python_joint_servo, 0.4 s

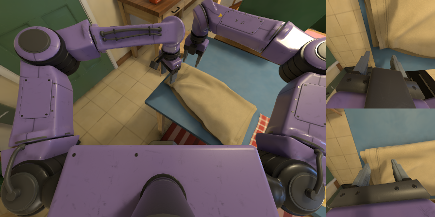R joints 108 31 73 81 73 102 47, 567 -142 865, 3 -1 -100, -53 -85 -1, 61. L joints 107 13 80 88 -42 -103 51, 467 -17 866, 3 1 -100, -81 -58 -3, 62. Torso joints 592. Base. Head 0 66. Camera 96 12 1288, 41 -1 -91, 0 -100 1
right.servo_j([1.887, 0.548, 1.277, 1.414, 1.280, 1.787, 0.819])
right.gripper.move(0.061)
left.servo_j([1.875, 0.220, 1.393, 1.536, -0.731, -1.803, 0.888])
left.gripper.move(0.062)
torso.move(0.592)
base.move(0.000, 0.000, 0.000)
head.move(-0.001, 1.153)

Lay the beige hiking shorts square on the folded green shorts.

right.servo_j([1.843, 0.478, 1.275, 1.276, 1.300, 1.789, 0.791])
left.servo_j([1.888, 0.125, 1.341, 1.453, -0.696, -1.739, 1.143])
